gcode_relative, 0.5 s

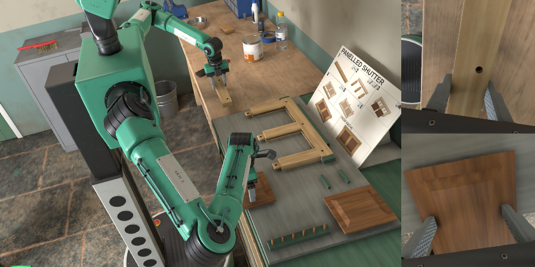R 373 -270 930, 0 -1 -100, 0 -100 1, 95. L 430 380 953, 0 1 -100, 100 0 0, 45. Base. Camera 217 -1058 1870, 4 77 -64, 97 -19 -18

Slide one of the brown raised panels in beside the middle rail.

T1 G91 G1 X0.6 Y100.2 Z0.0 A0.0 B0.0 C0.0 S93.6
T2 G91 G1 X0.4 Y0.2 Z-0.3 A0.0 B0.0 C0.0 S34.5
